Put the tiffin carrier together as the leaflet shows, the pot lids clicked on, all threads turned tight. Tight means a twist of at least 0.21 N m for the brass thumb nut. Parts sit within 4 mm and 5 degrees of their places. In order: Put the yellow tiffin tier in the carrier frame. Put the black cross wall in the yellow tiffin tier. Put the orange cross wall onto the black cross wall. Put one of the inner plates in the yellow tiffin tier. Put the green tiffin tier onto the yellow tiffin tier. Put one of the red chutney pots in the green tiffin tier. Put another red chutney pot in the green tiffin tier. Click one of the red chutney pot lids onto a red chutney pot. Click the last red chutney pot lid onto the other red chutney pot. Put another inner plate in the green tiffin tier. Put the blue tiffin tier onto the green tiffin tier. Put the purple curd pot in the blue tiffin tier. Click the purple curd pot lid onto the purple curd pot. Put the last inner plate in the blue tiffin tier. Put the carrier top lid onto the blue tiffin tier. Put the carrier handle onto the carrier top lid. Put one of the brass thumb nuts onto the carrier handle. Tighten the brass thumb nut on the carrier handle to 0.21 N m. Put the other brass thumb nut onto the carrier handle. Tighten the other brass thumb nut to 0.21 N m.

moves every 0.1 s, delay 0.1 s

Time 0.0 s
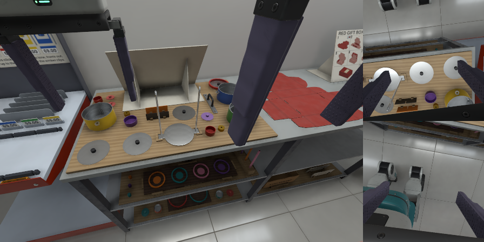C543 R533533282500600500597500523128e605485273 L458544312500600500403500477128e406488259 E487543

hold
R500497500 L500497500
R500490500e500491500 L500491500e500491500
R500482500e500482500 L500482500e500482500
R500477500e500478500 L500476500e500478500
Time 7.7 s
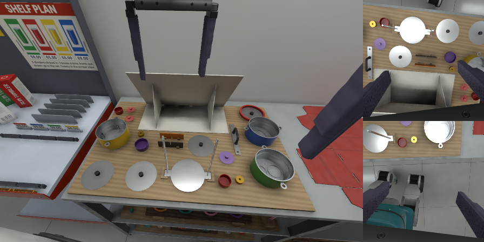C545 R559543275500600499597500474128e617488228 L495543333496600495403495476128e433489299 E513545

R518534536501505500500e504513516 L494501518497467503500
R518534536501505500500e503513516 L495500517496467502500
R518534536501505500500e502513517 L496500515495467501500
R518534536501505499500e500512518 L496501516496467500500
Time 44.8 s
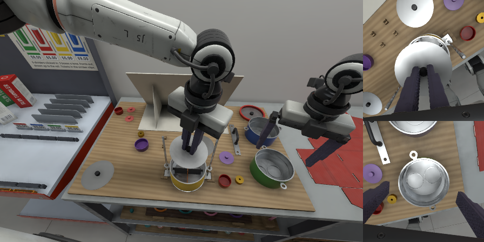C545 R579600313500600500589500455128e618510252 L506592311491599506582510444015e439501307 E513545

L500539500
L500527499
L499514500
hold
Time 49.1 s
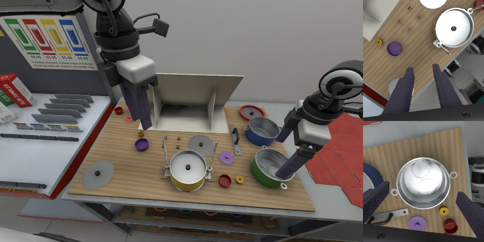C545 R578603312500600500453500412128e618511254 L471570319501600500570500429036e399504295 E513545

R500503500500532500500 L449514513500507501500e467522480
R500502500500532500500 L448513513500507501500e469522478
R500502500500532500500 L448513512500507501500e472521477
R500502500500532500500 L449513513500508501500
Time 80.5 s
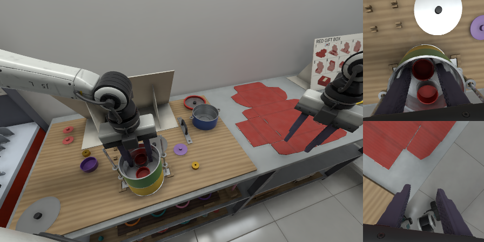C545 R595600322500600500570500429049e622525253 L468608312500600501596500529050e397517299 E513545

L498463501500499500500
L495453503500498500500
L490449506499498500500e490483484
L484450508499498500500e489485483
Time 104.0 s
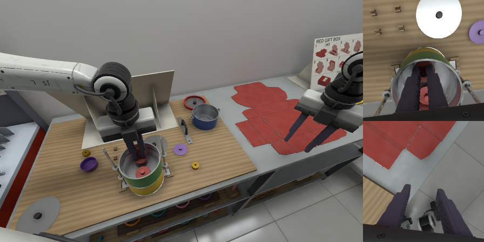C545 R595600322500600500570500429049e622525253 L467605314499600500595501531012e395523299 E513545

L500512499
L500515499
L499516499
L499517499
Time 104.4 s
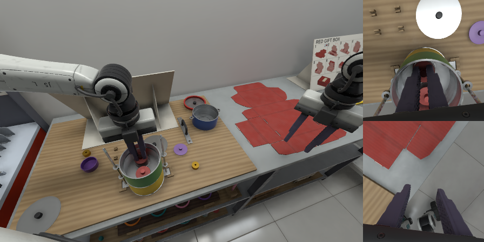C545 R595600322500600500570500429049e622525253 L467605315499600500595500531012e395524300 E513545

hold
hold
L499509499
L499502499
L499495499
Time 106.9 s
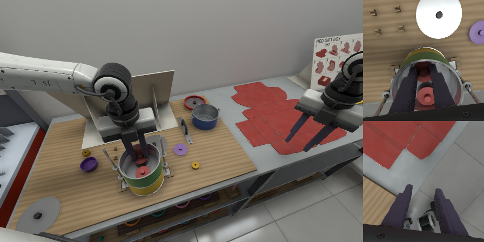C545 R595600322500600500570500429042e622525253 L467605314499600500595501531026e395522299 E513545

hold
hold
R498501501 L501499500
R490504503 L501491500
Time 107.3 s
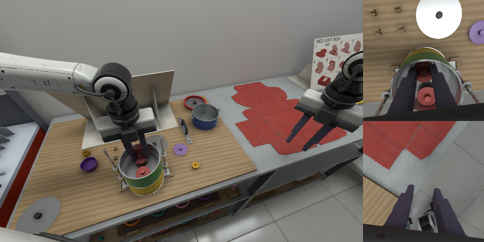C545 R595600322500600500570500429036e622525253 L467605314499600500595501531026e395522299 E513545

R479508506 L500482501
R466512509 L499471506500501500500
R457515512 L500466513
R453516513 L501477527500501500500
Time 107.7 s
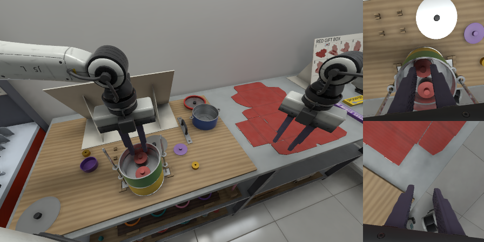C545 R584604325500600500570500429036e619526258 L467595316500600500595500530026e395520299 E513545

R453517513 L501494539
R453517514500499500500 L500507545500501500500
R452516514e469505526 L501512546500502500500e515504511
R452516513e468505524 L501514545e518504512
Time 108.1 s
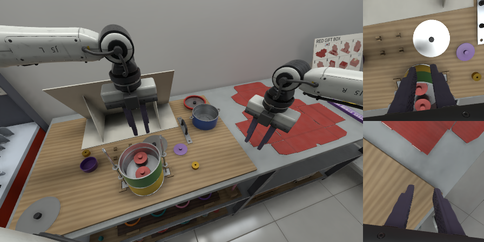C545 R563611331501600499571499429036e608529270 L467593333500600499596501528026e399519301 E513545

R456516512 L501514542501501500500
R466515509 L501513532
R478511506 L501511520
R490506503 L500506510
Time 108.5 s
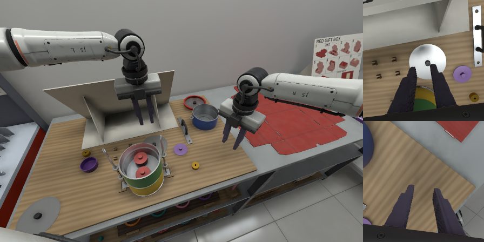C545 R547618336501600499571499429036e594532280 L468599348500600499596501527026e406522306 E513545

hold
hold
hold
B500500501
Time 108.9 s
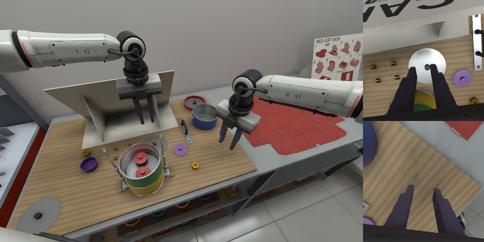C545 R545619336501600500571499429036e592534281 L468600350500600500596500527026e408523307 E513545

B500500507
B500500519
R499500500 B500500534
R498500500 L499500500 B500500547
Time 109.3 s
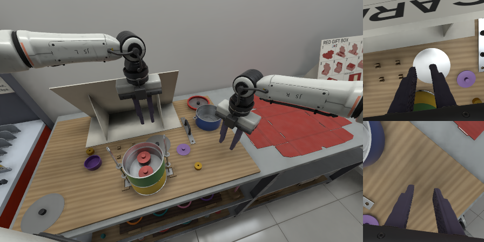C545 R545619336500600500571500429036e592534280 L468600350500600500596500527026e408523308 E513545

B500500557
R499500500 L499500499 B500500565
L499500499 B500500571
B500500574
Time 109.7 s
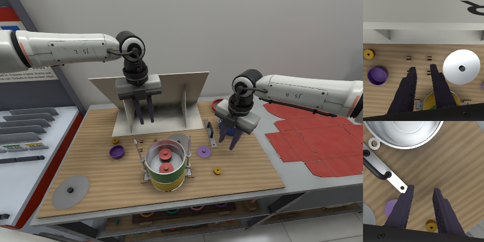C545 R545619336500600500571499429036e593534278 L468600350500600500596500527026e410523309 E513545

B500500573
L500500500 B500500570
B500500564
B500500556
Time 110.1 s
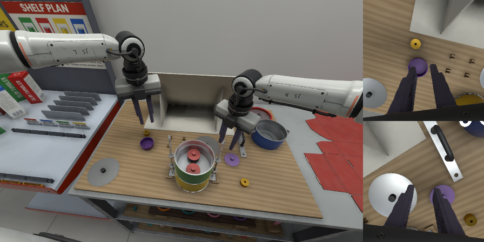C545 R545619336501600499571499429036e593534279 L467600350500600500596500527026e409523309 E513545

L501500500 B500500545
B500500532
R501500500 B500500518
L501500500
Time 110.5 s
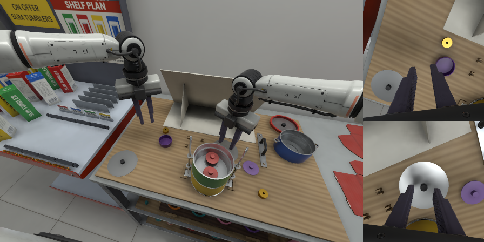C545 R545619336501600499571499429036e592534280 L468600350500600500596500527026e408523307 E513545

R502500500 L502500500
hold
hold
hold
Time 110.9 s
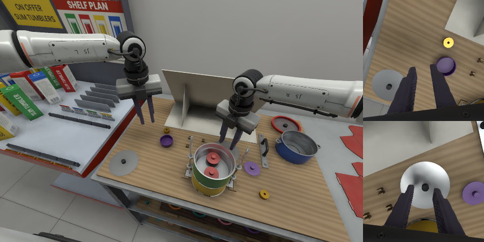C545 R545619336501600500571499429036e592534281 L468600350500600500596500527026e407523307 E513545

R501507499 L500500500
R502514498
R502516498
R501515498
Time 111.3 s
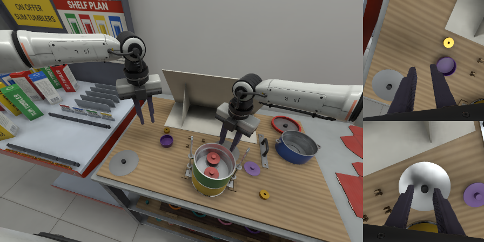C545 R545623336501600500571499429036e592536281 L468600350500600500596500527026e407523307 E513545

R501513499
R500510500
R500506500
hold
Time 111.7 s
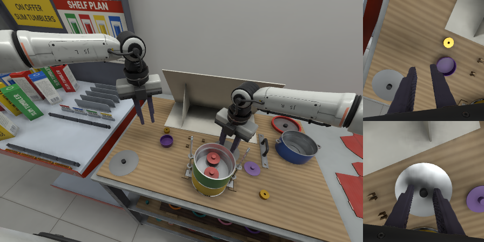C545 R546628335500600500571499429036e592538281 L468600350500600500596500527026e407523307 E513545

hold
hold
R500500500500500500464
hold
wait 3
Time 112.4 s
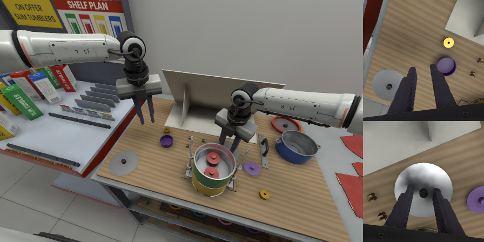C545 R546628335501600500571499429016e592538281 L468600350500600500596500527026e407523307 E513545

hold
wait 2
R500495500
R500488500
R500476500
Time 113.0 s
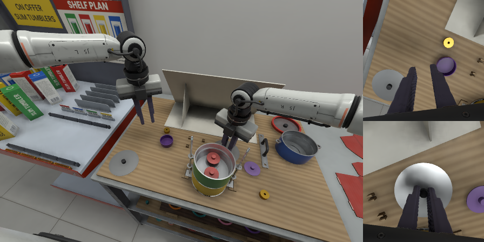C545 R546627335501600500571499429014e592538281 L468600350500600500596500527026e407523307 E513545

R500465500
R500456500
R500451500
R498450498
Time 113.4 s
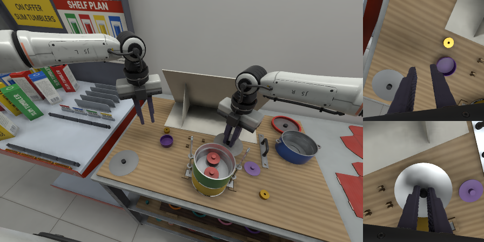C545 R546613335500600500571500429014e594531280 L468600350500600500596500527026e407523307 E513545

R495450493499500499500
R490454486498500498500
R484459478497500498500e493473497
R479464472497500498500e492475497
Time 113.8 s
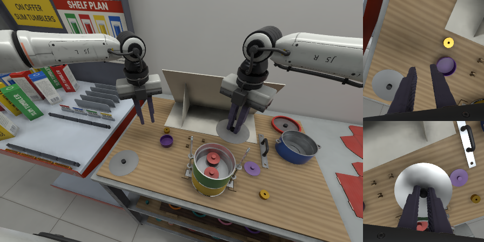C545 R543592332502600499571498429014e593520278 L468600350500600500596500527026e407523307 E513545

R476467469497500497500
R475470467497500497500
R476471467497500498500
R478484469498500498500
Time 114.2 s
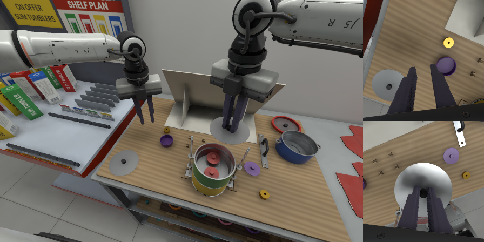C545 R534577319506600495571492430014e589510277 L468600350500600500596500527026e407523307 E513545

R481507474498500498500
R486529482
R494542492
R499542499
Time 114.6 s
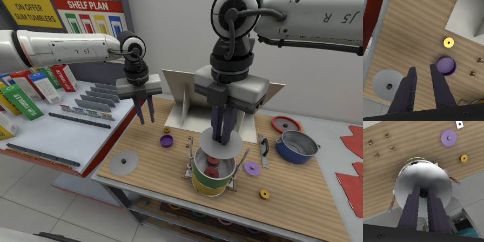C545 R525578308509599493570489430014e586509278 L468600350500600500596500527026e408523307 E513545

R501533501e501513504
R500520500
hold
R500501500
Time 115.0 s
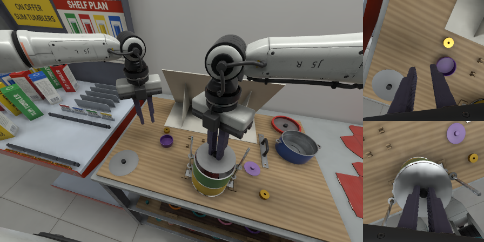C545 R525593308508599492570489430014e586515280 L468600350500600500596500527026e407523307 E513545

hold
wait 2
R500501499
R500502498
R500502498
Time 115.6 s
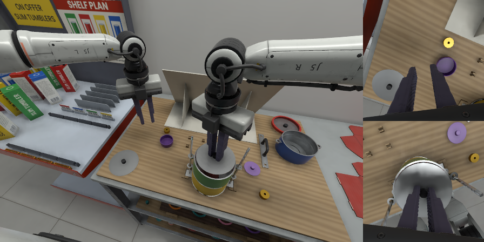C545 R525593307508599493570489430014e586515280 L468600350500600500596500527026e407523307 E513545

R500503500
R500504500
R500505500
R499505500
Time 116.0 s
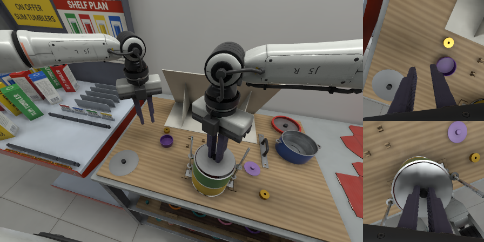C545 R525595307508599493570489430014e587516280 L468600350500600500596500527026e407523307 E513545

R499506501
R499506501501500501500
R500506500502500502500
R500506500503500504500
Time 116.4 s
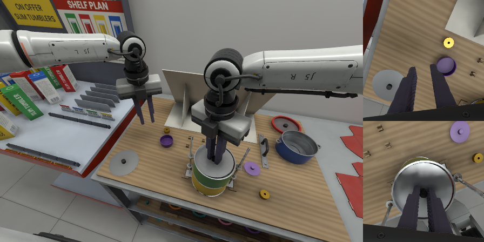C545 R525597307507600494570490430014e587518281 L468600350500600500596500527026e407523307 E513545

R501507500504500505500
R500507499504500504500
R500505499503500503500
R500503500
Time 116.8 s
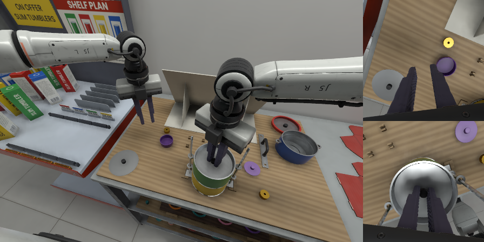C545 R525600307501600499571498429014e591519279 L468600350500600500596500527026e407523307 E513545

hold
hold
R500501500500500500521
hold
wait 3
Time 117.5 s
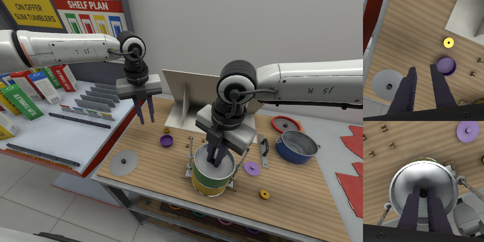C545 R525601307500600500571500429020e593520278 L468600350500600500596500527026e407523307 E513545

hold
R500494500
R500485500
R501472501500502500500
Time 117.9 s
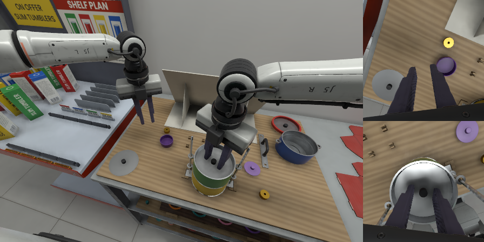C545 R525599307500600500571500429035e593519278 L468600350500600500596500527026e407523307 E513545

R503459502500505500500
R508453503500508500500
R515453504500510500500e506475487
R525460507500511500500
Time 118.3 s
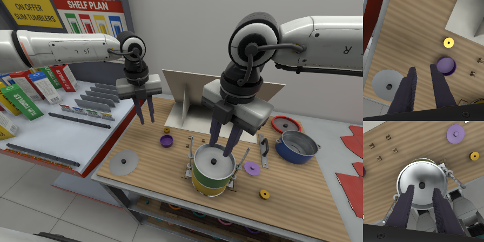C545 R527582308500600500564500423035e594512275 L468600350500600500596500527026e408523307 E513545

R535471511500512500500
R543486514499513500500
R547500515499514499500
R548511515500514499500
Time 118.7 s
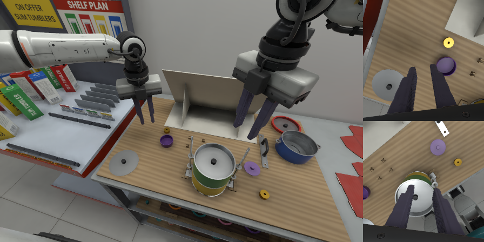C545 R543571313500600500549500413035e601507268 L468600350500600500596500527026e407523307 E513545

R547518515500514500500
R545522515500515500500
R544523514500515499500
R544523514501515499500e514510489
